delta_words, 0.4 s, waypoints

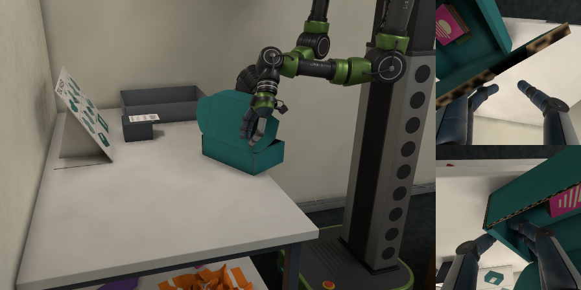R 24 520 1396, -32 93 -20, 36 -7 -93, 5, tips 0 -12 145, 12 4 144, -12 14 147. L 95 439 1138, -34 94 1, 24 10 -96, 34, tips 0 24 146, 12 -31 148, -12 -23 147. Base. Camera 1375, 0 38 93, 100 0 0

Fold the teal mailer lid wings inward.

R left 1 down 3 near 1 cw 1 close 5t500530482i500483491m500473488 L right 52 up 28 near 47 tipaway 0 close 3t500499500i500507499m500500500 B500500500
